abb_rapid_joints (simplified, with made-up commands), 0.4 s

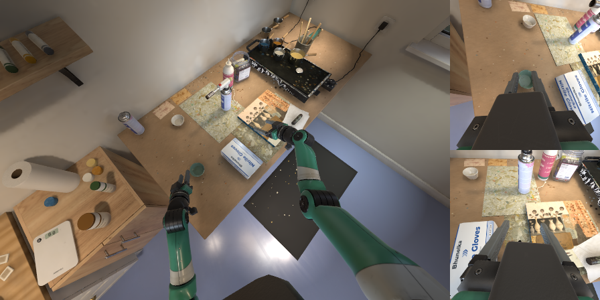R joints 29 26 62 37 -52 -53, 529 -363 179, 76 12 -64, 16 -99 0, 68. L joints -14 4 94 0 -51 29, 457 83 172, 71 -18 -68, 10 -93 36, 28. Torso joints 499. Base. Camera 251 -24 849, 33 -15 -93, -43 -91 0
T_ROB_R: MoveAbsJ [29.3,25.8,62.5,37.4,-51.9,-52.7], v10, fine, tool0;
T_ROB_R: g_MoveTo 68.0;
T_ROB_L: MoveAbsJ [-14.3,4.3,94.3,0.2,-51.4,28.8], v10, fine, tool0;
T_ROB_L: g_MoveTo 27.6;
Set_torso [498.7];
Set_base [0.0,0.0,0.0];

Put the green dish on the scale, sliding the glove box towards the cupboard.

T_ROB_R: MoveAbsJ [29.3,25.9,61.3,37.9,-51.1,-53.5], v150, fine, tool0;
T_ROB_L: MoveAbsJ [-14.3,4.3,93.5,0.2,-50.7,28.8], v150, fine, tool0;
Set_torso [455.4];
Set_base [0.0,0.1,0.0];
